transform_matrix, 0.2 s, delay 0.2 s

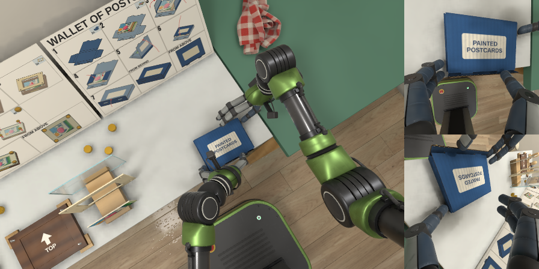R 527 -154 63, -10 71 -69, 18 70 69, 92, tips 0 -54 146, 12 56 147, -12 55 147. L 428 -56 43, 34 -22 -91, -13 -97 19, 104, tips 0 63 146, 12 -57 147, -12 -58 148. Base. Camera 386 35 944, 17 -9 -98, -50 -87 0
right matrix: -0.979 0.178 -0.102 0.527 0.052 0.698 0.715 -0.154 0.199 0.694 -0.692 0.063; gripper: 0.092; thumb: 0.000 -0.054 0.146; index: 0.012 0.056 0.147; middle: -0.012 0.055 0.147
left matrix: 0.932 -0.131 0.338 0.428 -0.057 -0.974 -0.221 -0.056 0.358 0.187 -0.915 0.043; gripper: 0.104; thumb: 0.000 0.063 0.146; index: 0.012 -0.057 0.147; middle: -0.012 -0.058 0.148
base: 0.000 0.000 0.000

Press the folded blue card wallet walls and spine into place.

right matrix: -0.979 0.177 -0.100 0.564 0.053 0.698 0.714 -0.121 0.196 0.694 -0.693 0.056; gripper: 0.095; thumb: 0.000 -0.056 0.146; index: 0.012 0.055 0.147; middle: -0.012 0.056 0.147
left matrix: 0.895 0.058 0.443 0.394 0.075 -0.997 -0.021 -0.086 0.441 0.052 -0.896 0.033; gripper: 0.109; index: 0.012 -0.062 0.146; middle: -0.012 -0.062 0.147
